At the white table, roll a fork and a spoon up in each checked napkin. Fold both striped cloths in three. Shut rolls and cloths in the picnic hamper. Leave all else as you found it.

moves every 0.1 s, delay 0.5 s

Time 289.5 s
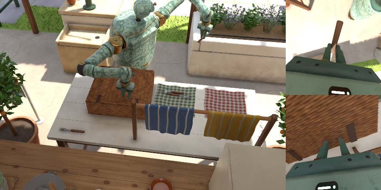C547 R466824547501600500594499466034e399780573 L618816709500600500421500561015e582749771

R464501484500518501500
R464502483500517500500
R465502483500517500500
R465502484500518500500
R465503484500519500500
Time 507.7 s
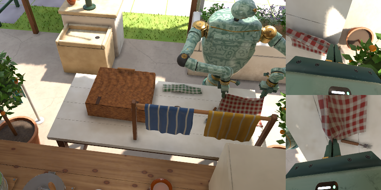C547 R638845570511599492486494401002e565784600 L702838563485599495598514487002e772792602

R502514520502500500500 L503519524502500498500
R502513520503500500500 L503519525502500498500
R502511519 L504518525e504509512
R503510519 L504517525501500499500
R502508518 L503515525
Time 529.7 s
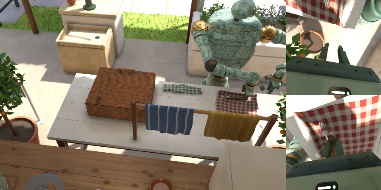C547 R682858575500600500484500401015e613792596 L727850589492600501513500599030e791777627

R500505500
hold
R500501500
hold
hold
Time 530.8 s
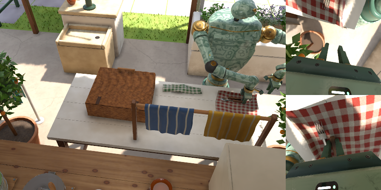C547 R682865575500600501484501401015e614796598 L727850589492600501513500599030e791777627

R500493500
R499486500
R499483500
R500485501
R500491501
hold
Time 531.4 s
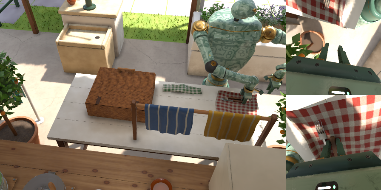C547 R682865575500600501484501401019e614796598 L727850589492600501513500599030e791777627

hold
hold
R493496505500500500517 L497500501500500500506
R486493511 L494500501
R479491517499499500500 L489499502500500499500
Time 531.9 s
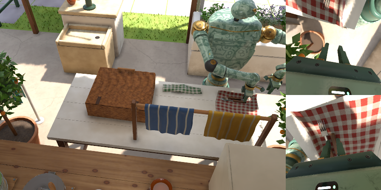C547 R682859575500600501484501401019e613792596 L727850589492600501513500599030e791777627

R475490520499498500500 L485499502500500498500
R473490522 L481500503500500498500
R473492523500499500500 L477501503500500498500
R474496523 L472502504500500498500
R476499522501499501500 L467503505500500497500
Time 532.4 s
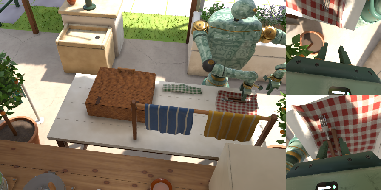C547 R678857578500600500484500401036e609792595 L725850589492600501513500599036e790778626

R480501520 L465504505
R484502517 L465506504499500498500
R488503513500500500500 L468507504499500498500
R490504510 L470506503500500498500
R494503507 L477504503
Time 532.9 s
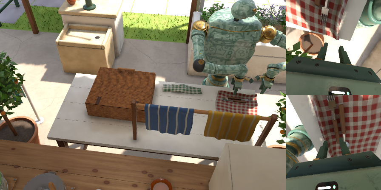C547 R664853590501600499486499401036e592791594 L713851591496600501513500599036e784785616

R497502504 L485503502
R499501503 L493501501
L498500501
hold
hold
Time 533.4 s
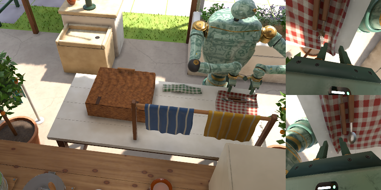C547 R657854597500600499487499401036e584792596 L696854592499600500513500599036e769795600

R500504500 L500504500
R500508500 L500508500
R500512500 L500512500
R500514500 L501514500
R500515499 L501515500499501499500
R500515499 L500515500
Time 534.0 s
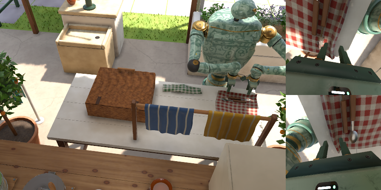C547 R656855598500600500487500401036e583793596 L692855593500600500513500599036e765797598

R500511500 L500511499500500500500
R500507500 L500507500
L500503500
hold
hold
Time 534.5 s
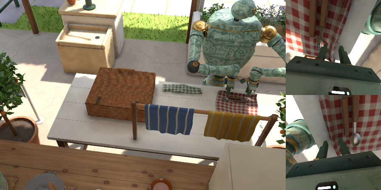C547 R656862598500600500487500401036e584797597 L692862593500600500513500599036e764801599

hold
R500500500
R500501500 L500501501
R500502501 L500502501
R500502501 L500502500
R500503500
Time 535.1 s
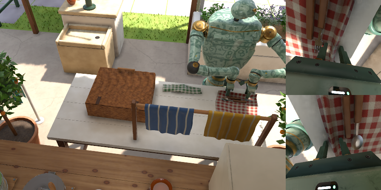C547 R656865598500600500487500401036e584799598 L692865592500600500513500599036e764803600

R500503500
hold
R500503500501500500500
hold
hold
R500503500501500500497 L500502500500500500497
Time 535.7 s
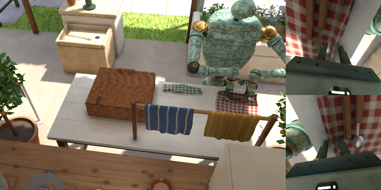C547 R656866598500600500487500401036e584799598 L692866592500600500513500599036e764803600

R500502500
L500502501501500500497
R500502501500500500497
L500502501501500500497
R500502501501500500497
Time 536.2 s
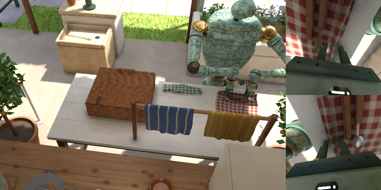C547 R656866598500600499487499401036e584799598 L692866592500600499513501599036e764803600

L501502502501500500497
R499502501501500500497
L500502501501500499497
R500502501501500500497 L500502501
L500502501500500500497
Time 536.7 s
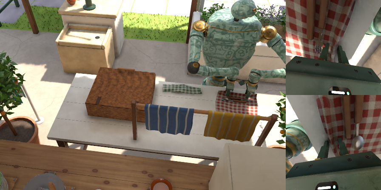C547 R656866598500600499487499401030e584799598 L692866592500600499513501599028e764803600

R500502501500500500497
L500502502501500500497
R499503501501500500497
R499502501 L501502501501500500497
R499502501501500500497
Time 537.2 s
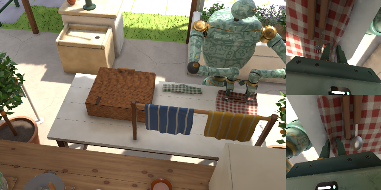C547 R656866598500600500487500401022e584799598 L692866592501600500513500599022e764803600

L500502501501500500497
R500503501500500500497
L500502501500500500497
R499502501501500500497
L501502501501500500497
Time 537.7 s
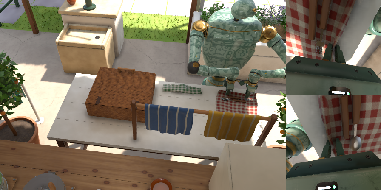C547 R656866598500600500487500401016e584799598 L692866592500600499513501599014e764803600

R500502501501500500497
hold
hold
hold
R499503501 L500502501500500499508
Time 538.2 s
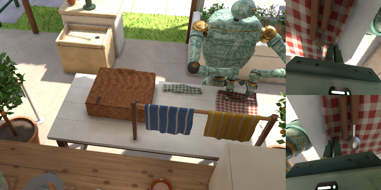C547 R656866598500600500487499401007e584799598 L692866592500600499513501599006e764803600

hold
R499502501
hold
hold
hold
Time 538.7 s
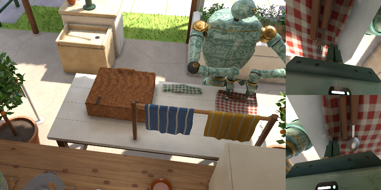C547 R656866598500600500487500401002e584799598 L692866592500600500513500599002e764803600

hold
R500503500
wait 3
R499499500502500499500 L501499500502500500506
R499494499504500499500 L500495500505500500500
R499490498506501499500 L500491499507500500500
R499488497508501499500 L500489498508500499500
R499489496508500499500 L500490497509500499500
R499491495508500499500 L499491495509500499500
R499493495509500499500 L499493494509500499500
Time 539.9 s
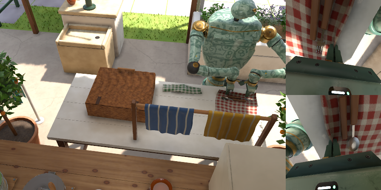C547 R656866598500600500487500401002e584799598 L692866592501600500513500599002e764803600

R499494494509500499500 L499494495509500499500
R500495494509500499500 L499494494508500499500
R500495494509500498500 L499495493508500499500
R499496494508499498500 L498496493509500499500
R499498493508500499500 L499498494509500499500
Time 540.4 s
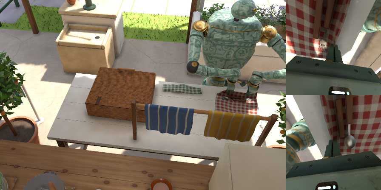C547 R655861595502599515486515402002e583797598 L692861591502599516513484598002e762799596

R499499493508500499500 L499499494508500499500
R499500493508500499500 L499500493508500499500
R499500493509500499500 L499500493508500499500
R499501493509500499500 L499500493508500499500
R499501492508500499500 L499500493509500499500
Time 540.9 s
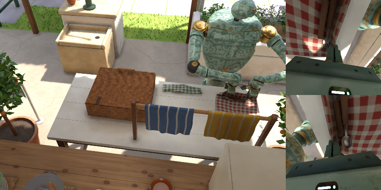C547 R655858592504595532487532406002e584796597 L692858587504595532512468594002e758796592

R500501492508500499500 L498501492509500499500
R499501492509500499500 L498502492508500499500
R499502492509500499500 L499502492508500499500
R499503492508500499500 L499502492508500499500
R499503491508500499500 L499502491508500499500
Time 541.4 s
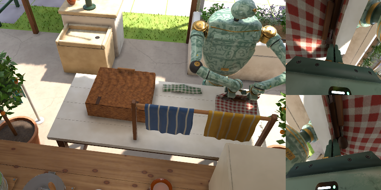C547 R654858588506588547488547413002e588796596 L691858583506588547512453587002e753796588

R499503489507500499500 L498502488507500499500
R499503487506500499500 L498502486506500499500
R499502489504500499500 L498501489504500499500
R499501492502500499500 L499500493502500499500
R499500496501500500500 L499500497
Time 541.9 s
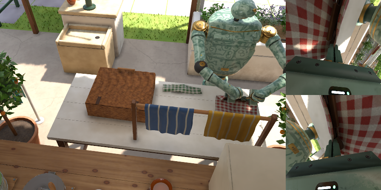C547 R654859584508580560489560421002e596795595 L691859579507580560511440579002e744796585

L500500499
hold
hold
R500500500500500500518 L500500501500500500518
hold
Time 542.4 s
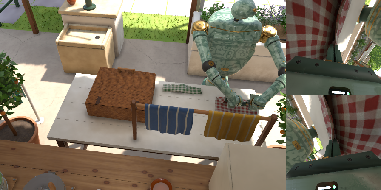C547 R653860577510572569490569429002e610795596 L690860572509572569509430571002e735796582

hold
hold
hold
hold
hold
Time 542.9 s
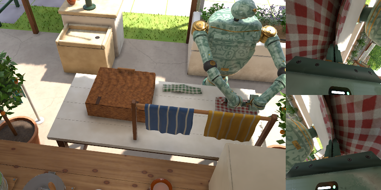C547 R653860577509572569490569429002e612794596 L690860572509572569509431571013e734796582

hold
hold
hold
R499498494498500500500 L499498494499500501500
R498496488496499500500 L497496487497500501500
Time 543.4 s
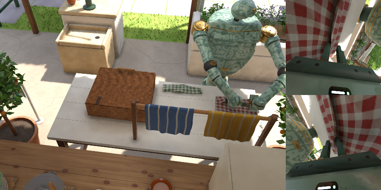C547 R653860577509572569490570429020e612795596 L690860572509572569509430571020e734796582

R498495483494499501500 L497494483494500501500
R498494481492500501500 L497493481491501501500
R498493483490500501500 L497493482490500501500
R497493484489500502500 L497493485489500501500
R498493486489500502500 L498494487489500501500
R499493488489500501500 L499494489489500501500
R499495489489501501500 L499496489490500502500
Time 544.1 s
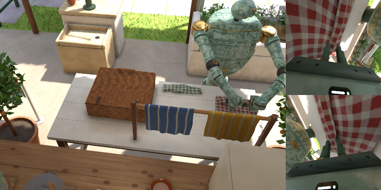C547 R652858571508577564490564424020e615793597 L689858566508576564510435575020e733795581

R498497490490501501500 L499498489490500502500
R498499490490500501500 L498499489489500501500
R499500490489500501500 L498500489489500501500
R499501490489500501500 L499500489490500502500
R498501490490500502500 L499501490490500502500
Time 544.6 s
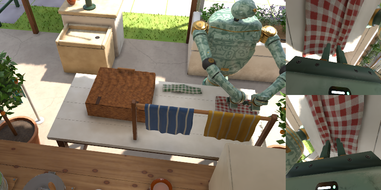C547 R651855564506587549489549414020e607787594 L688855559507587549511450586020e736792580

R499501491490500502500 L499501490489500501500
R499500491489500501500 L499500490489500501500
R498500491489500501500 L499500490489500501500
R499500492490500501500 L498501490490500501500
R499501493490500501500 L499501491490500502500
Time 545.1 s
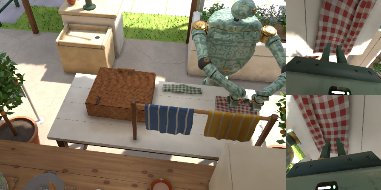C547 R650855557504596529488529405020e600786593 L687855552504595530513470595020e740792582

R499501493490500501500 L499501492491500502500
R499500495493500501500 L499500494493500501500
R499500497496500501500 L499500497495500500500
L500500499
R500500501499500500500
